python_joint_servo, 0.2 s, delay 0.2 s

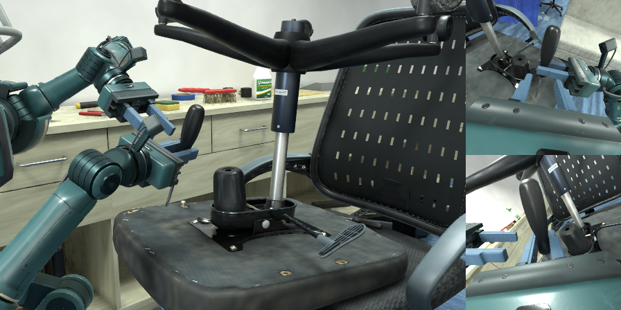R joints 37 24 -23 113 -108 46 4, 522 -26 812, 50 86 0, 80 -47 -38, 22. L joints 124 33 -99 122 67 -59 -107, 468 0 845, 71 -41 -58, -50 -87 0, 45. Torso joints 62. Camera 667 -841 988, -7 97 -22, 100 7 -1
right.servo_j([0.646, 0.420, -0.404, 1.975, -1.880, 0.801, 0.068])
right.gripper.move(0.022)
left.servo_j([2.157, 0.578, -1.724, 2.126, 1.173, -1.023, -1.862])
left.gripper.move(0.045)
torso.move(0.062)

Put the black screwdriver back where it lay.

right.servo_j([0.600, 0.304, -0.302, 1.973, -1.919, 0.919, 0.857])
right.gripper.move(0.000)
left.servo_j([2.108, 0.611, -1.756, 2.225, 1.056, -1.034, -1.772])
left.gripper.move(0.026)
